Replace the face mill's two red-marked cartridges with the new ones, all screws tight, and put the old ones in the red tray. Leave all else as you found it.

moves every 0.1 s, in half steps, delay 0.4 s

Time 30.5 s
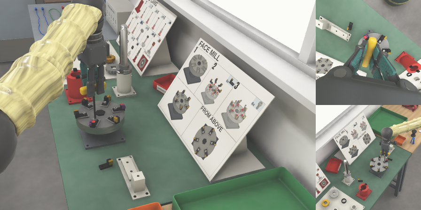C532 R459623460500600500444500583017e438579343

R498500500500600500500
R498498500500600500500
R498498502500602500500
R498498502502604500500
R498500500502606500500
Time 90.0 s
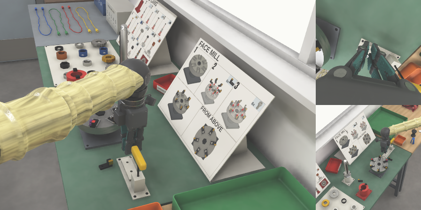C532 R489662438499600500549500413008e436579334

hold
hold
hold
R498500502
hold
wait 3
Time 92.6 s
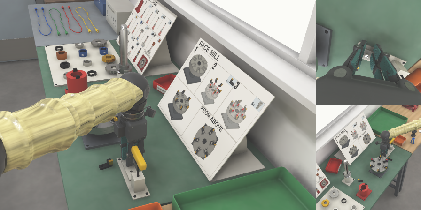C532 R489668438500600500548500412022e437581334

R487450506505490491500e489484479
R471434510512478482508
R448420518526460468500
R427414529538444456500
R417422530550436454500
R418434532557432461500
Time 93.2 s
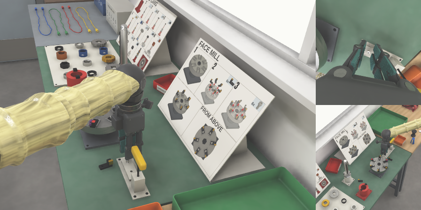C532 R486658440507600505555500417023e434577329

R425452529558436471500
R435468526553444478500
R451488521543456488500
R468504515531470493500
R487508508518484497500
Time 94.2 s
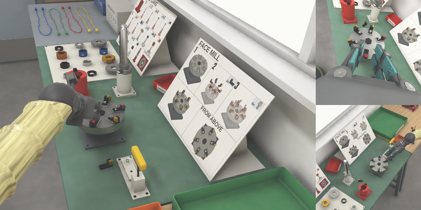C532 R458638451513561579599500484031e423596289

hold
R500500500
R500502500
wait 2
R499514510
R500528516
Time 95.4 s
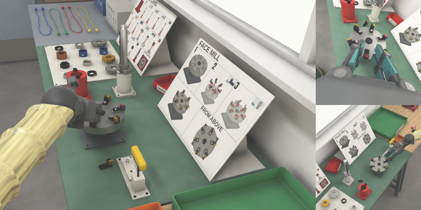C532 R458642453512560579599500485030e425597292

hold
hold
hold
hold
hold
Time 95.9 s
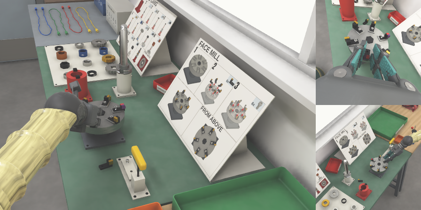C532 R458645455512560579599500485016e426598293

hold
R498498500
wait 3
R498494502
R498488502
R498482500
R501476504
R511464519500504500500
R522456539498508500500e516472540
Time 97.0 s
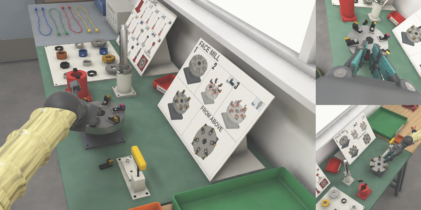C532 R458643455512561579599500485015e426597293

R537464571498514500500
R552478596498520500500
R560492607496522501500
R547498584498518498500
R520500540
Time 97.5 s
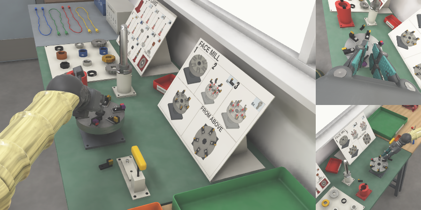C532 R463635464516561577598501479009e429591302

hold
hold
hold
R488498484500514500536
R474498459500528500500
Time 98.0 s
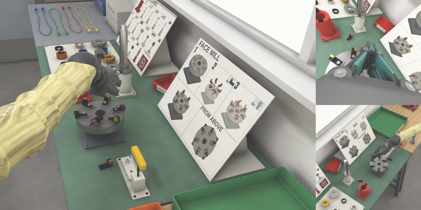C532 R472634480525563574595500468000e434583321

R459496443502538498500e482494460
R457500438502544498500e488510459
R458504433502548500500
R454506432502552500500
R459514439500546498500
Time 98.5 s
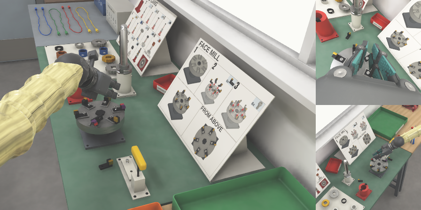C532 R467633472538562569587500451037e431580315

R474524457500532498500
R487526478500518500500
R495516493
hold
R498500502
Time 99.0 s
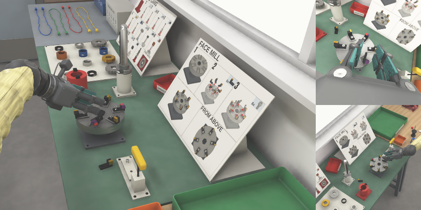C532 R457637455564560548560501420036e429580310

hold
hold
R505514503498500500500
R511528506
R511530508
R509524507
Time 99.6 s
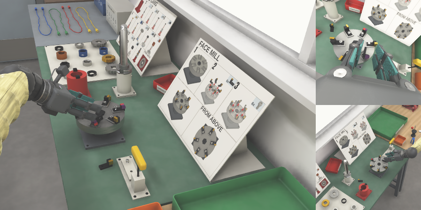C532 R456639455565560547558501419036e429581311

R505514503
R502506502500500498464
hold
hold
hold
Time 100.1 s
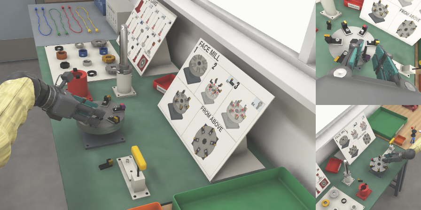C532 R459645457565560547558500419036e432584313

hold
hold
R498494500
R498488502
R500480502
R503474504
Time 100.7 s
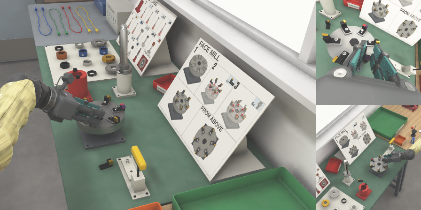C532 R459645457565560546558500419022e432584313

R511462519498498502500
R522456539
R541464571498498502500e515482562
R556480597498496502500
R566498606498496502500
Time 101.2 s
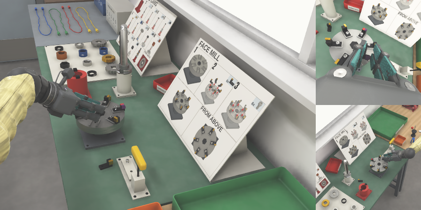C532 R461638459564561547559500419022e431580314

R564504606
R564510604500496500500
R562516608498496502500
R564520608498496502500
R564520608498496500500e513530607
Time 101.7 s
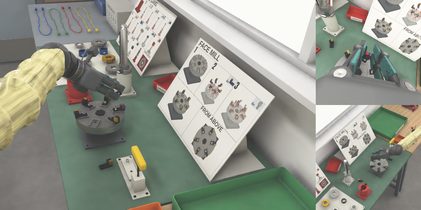C532 R475635483562563547561500421022e436577338

R564522604500496500500
R564528604500496502500
R562530604498496502500
R562530604
R564534604500498500500
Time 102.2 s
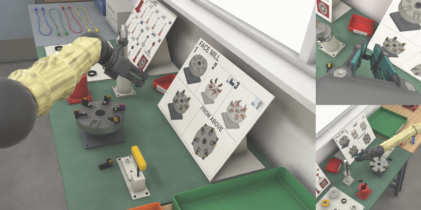C532 R493640512558566547564499423022e440582368

R561536602498496500500
R556538593498496500500
R548536580
R535534558502500498500
R523530535500500498500
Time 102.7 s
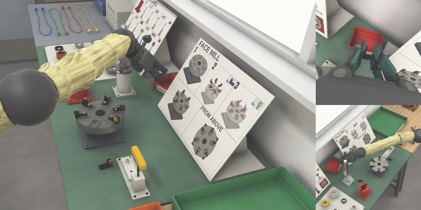C532 R511649541554569548566500425022e437597402

R512516516
hold
hold
hold
hold
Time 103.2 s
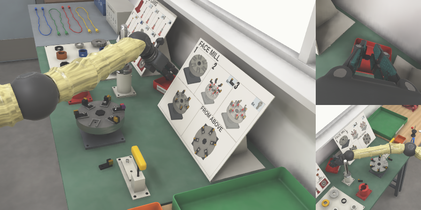C532 R519657555553570548567499426022e430610423

hold
hold
R502500498
hold
R500498500
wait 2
R500514500502498500500
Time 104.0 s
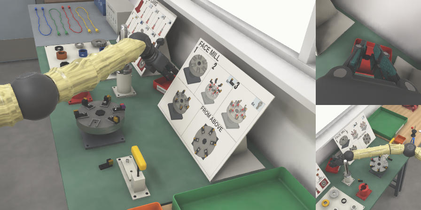C532 R520657555553570548567499426022e430610423

R500528500
R500534500
R498530502
R498524500
R500516500
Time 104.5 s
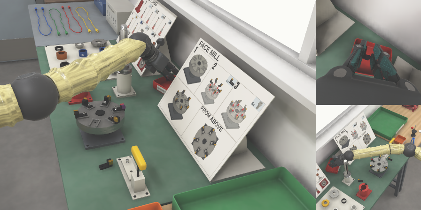C532 R520659555553569549568500426022e430611422

R500508500
R498504500
hold
hold
R500504500500500500510
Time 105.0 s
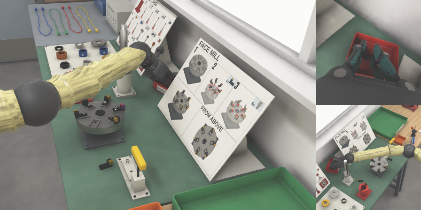C532 R520666555553569549568500427022e430614423

R500504500500500500507
hold
hold
hold
hold
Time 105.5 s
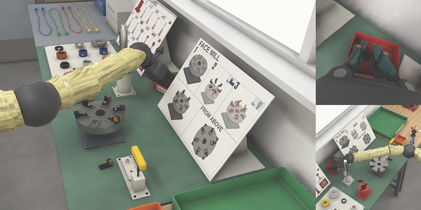C532 R520666555553569549568500427031e431615422

hold
R500486500
R500474500
R498462500
R495460495500498502500
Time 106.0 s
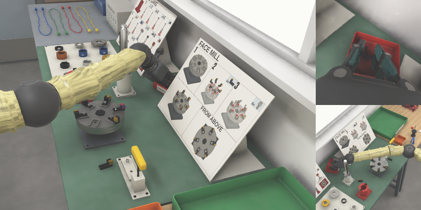C532 R520666555553569549568500427029e431615422

R482464472497488505500
R464470445495476505500
R450468418491464507500
R441466399487454510500
R445470389485446510500
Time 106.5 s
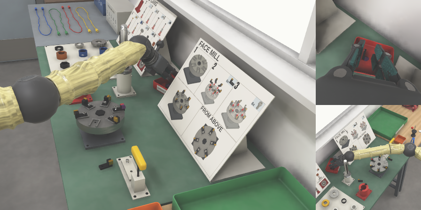C532 R518658553550570550571500429029e432609418

R458478381485440508500
R474488376483434509500
R484494373481430507500
R489502370480426503500
R489504370478422501500
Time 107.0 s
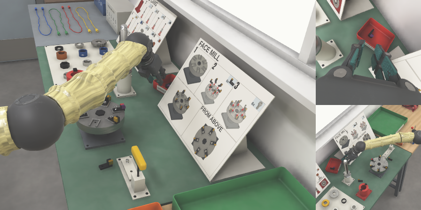C532 R504650525522579557594498466029e444605382

R488506374477418497500
R482508377477414493500
R476512378476412489500
R470512379480410487500
R463514382481408482500e498498444
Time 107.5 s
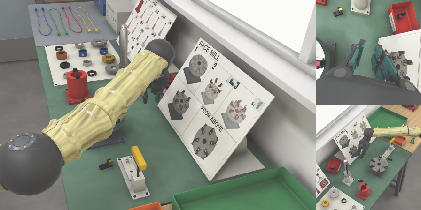C532 R500650490486589544594498535029e446610363

R457518383483406480500
R447522386489406477500
R436526394493406477500
R427528412497410476500
R425530432501420478500
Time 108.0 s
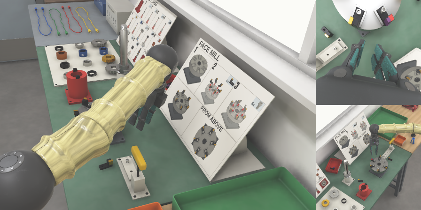C532 R490654454480598507527498596029e446609347

R437528453502438484500e481516424
R453522466503456490500e487520449
R475512483501476496500e492510471
R491502495
hold
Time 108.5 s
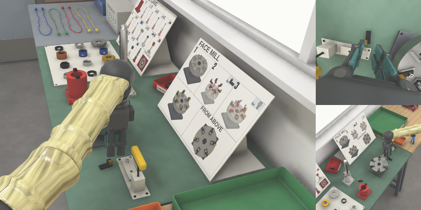C532 R473661436499600500460500592029e441611321

R500500500
R500502500
R498516502
R496528503498502502500
R498530500
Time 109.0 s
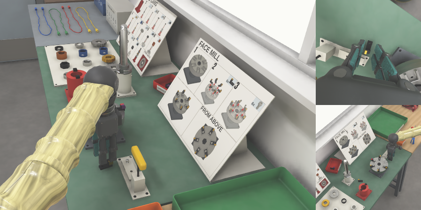C532 R470662433500600500450500587029e440612317

R500526500
R498516500
R498508500500500500471
hold
hold
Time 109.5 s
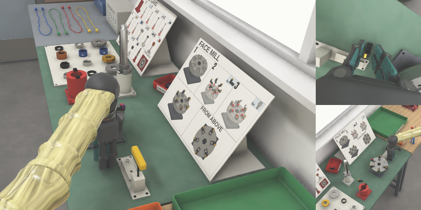C532 R470669434499600500451500587029e440614318

hold
hold
hold
hold
hold
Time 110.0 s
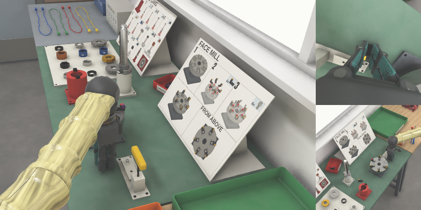C532 R470670434499600500451500587015e440615318

R498498502
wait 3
R498490500
R498478500
R499456504500508500500
R497436508500520500500
R491422520500548500500e503470520
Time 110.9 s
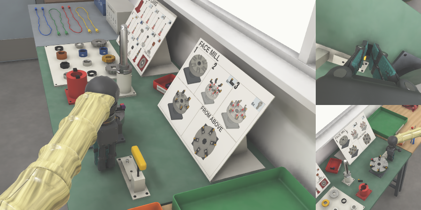C532 R469669434499600500451500587015e440614318

R486420528500576500500
R485434535498588500500
R485452535498592500500
R485466537500592500500
R485474537500592500500e502476528
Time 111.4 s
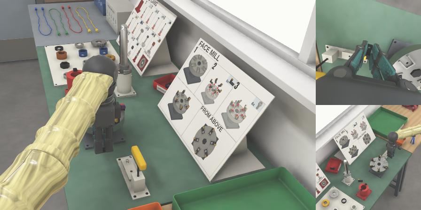C532 R468652438499600500485500599015e440606321

R483480535500592500500e502480528
R483486535500592500500e502480528
R483490535500592498500e502478530
R485496535500590498500e502482528
R486502532500584500500
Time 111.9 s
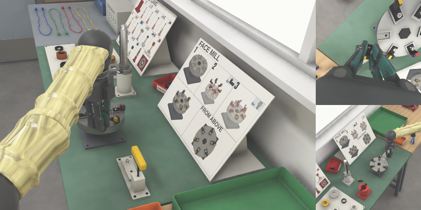C532 R464643447499600500567501574015e441597330

R488508526500574500500
R491512520500556500500
R492516513500538500500
R497514508502520500500
hold
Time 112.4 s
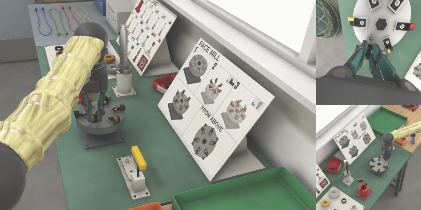C532 R460642456499600500600501502015e441592338

R500498498500500500500
hold
R498500500
R498504500
R498508498
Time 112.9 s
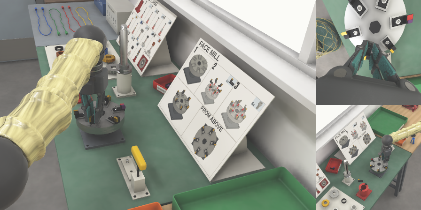C532 R459645458499600500599501484015e441592339

R500510498
R500510500
R498510500
R498510500
R498510500
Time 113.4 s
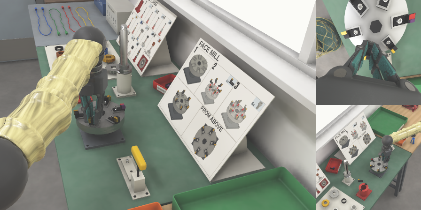C532 R459647457499600500599501484015e442593339

R498510500
R500500500
hold
hold
hold
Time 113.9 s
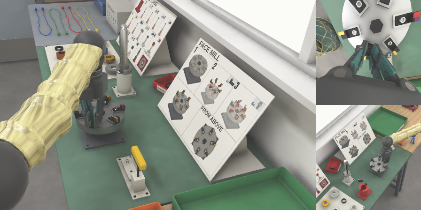C532 R459649457500600500599500484015e442593339

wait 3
R498498502
R501498504
R501498506
R501500506
R501500506
R500500500
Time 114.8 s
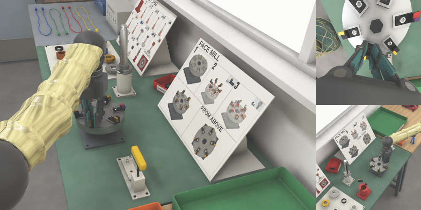C532 R459648458499600500599501484015e442593339

hold
hold
hold
hold
hold
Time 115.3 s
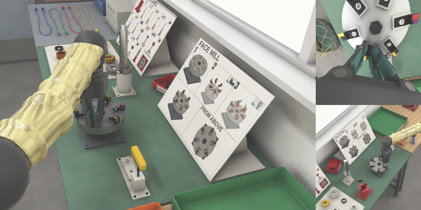C532 R459649458499600500599501484015e442593339

R498500500500500500510
hold
hold
hold
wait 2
R500482500
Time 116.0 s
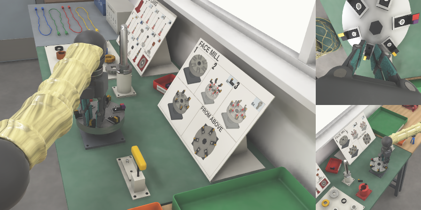C532 R459649458499600500599501484026e442593339

R502462500498504498496
R517450490500516498500
R537452476500532500500
R568472454500558500500
R590502440500578500500e495504468
R596536438500582500500
R587564443500576500500
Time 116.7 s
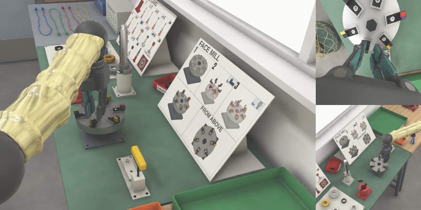C532 R465638454500600500594500466022e440588338

R565582458500558498500
R542586472500538498500
R520574487500520498500
R507556495
R502528500500502498500
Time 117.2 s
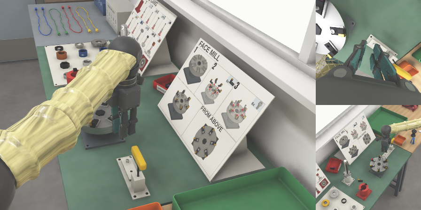C532 R487653440499600500553500416022e440593330

R498508500
hold
hold
hold
hold
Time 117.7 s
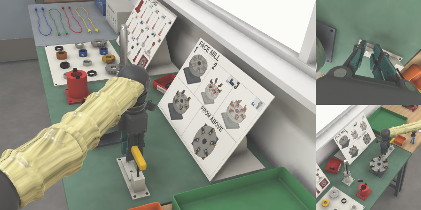C532 R489663438500600500548500412022e441598329

hold
R500500502e502508502
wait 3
R498510502
R498522502
R500524500
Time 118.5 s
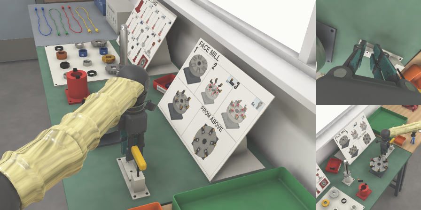C532 R489663438500600500548500412022e441599329

R500516500
R498510500
R498506500500498500478
hold
hold
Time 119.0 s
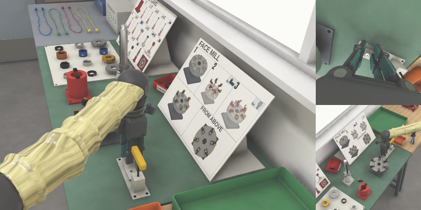C532 R489667438500600500548500412022e441600329

hold
hold
hold
R500494502
R500488502
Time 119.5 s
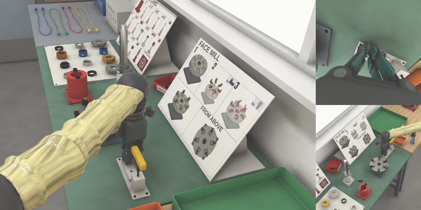C532 R489668438500600500549500413008e441601329

R498482500
R498474500
R495458505500496500500
R490440512500490500500
R473424524498478500500
R457416537498464500500e497468523
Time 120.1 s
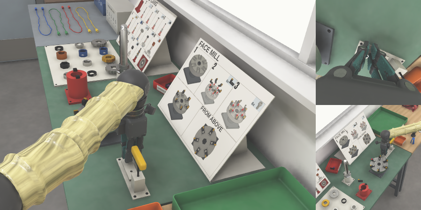C532 R489665438500600500549500413008e441599329

R443420551500452500500e498470529
R434432558500442502500e499472535
R429446565500434502500e502478544
R425464565498434500500e505488546
R432496558500440500500
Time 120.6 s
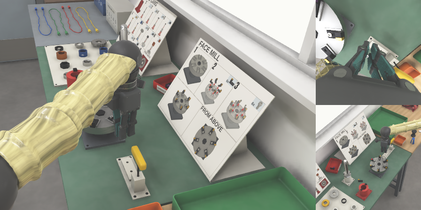C532 R480645446500600500570500429008e440591333

R446524548500452502500
R468538529500472502500
R486536512500488502500
R494520503
hold
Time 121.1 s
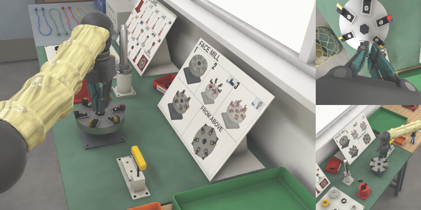C532 R461639462500600499598500479008e441588345

R500502500
hold
hold
hold
hold
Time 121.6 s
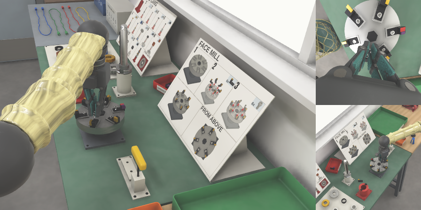C532 R460644464499600499599501484008e442591346

R500504500
R500508500502500498500
R500510500
R498510500
R500510500
R500512500
R500496500
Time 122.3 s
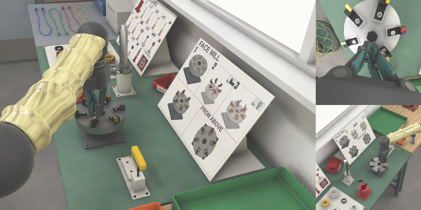C532 R460646464500600500599500484008e442591345

hold
R498492502
hold
hold
hold
